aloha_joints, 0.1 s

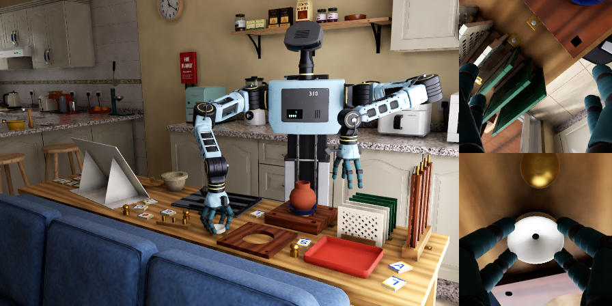R joints 78 38 -109 68 -90 62 68, 540 -271 16, 0 0 -100, -81 59 0, 38, tips 19 -26 130, 19 28 131, -19 27 131, -19 -27 131. L joints 105 52 -117 125 89 -72 95, 381 171 165, 0 0 -100, -91 -41 0, 112, tips 19 64 131, 19 -64 131, -19 -64 132, -19 64 132. Torso joints 718. Base. Camera 1811 119 556, -95 -25 -20, -25 97 -2
[1.839, 0.903, -2.040, 2.177, 1.562, -1.265, 1.658, 1.00, 0.019, 0.064, 0.131, 0.019, -0.064, 0.131, -0.019, -0.064, 0.132, -0.019, 0.064, 0.132, 1.355, 0.672, -1.901, 1.193, -1.566, 1.078, 1.183, 0.34, 0.019, -0.026, 0.130, 0.019, 0.028, 0.131, -0.019, 0.027, 0.131, -0.019, -0.027, 0.131, 0.718, 0.000, 0.000, 0.000]

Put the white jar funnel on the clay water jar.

[1.839, 0.904, -2.040, 2.179, 1.561, -1.265, 1.659, 1.00, 0.019, 0.064, 0.131, 0.019, -0.065, 0.132, -0.019, -0.064, 0.132, -0.019, 0.064, 0.131, 1.431, 0.730, -1.891, 1.327, -1.575, 1.138, 1.279, 0.20, 0.018, -0.003, 0.122, 0.019, -0.009, 0.114, -0.019, -0.010, 0.113, -0.019, 0.009, 0.114, 0.718, 0.000, 0.000, 0.000]
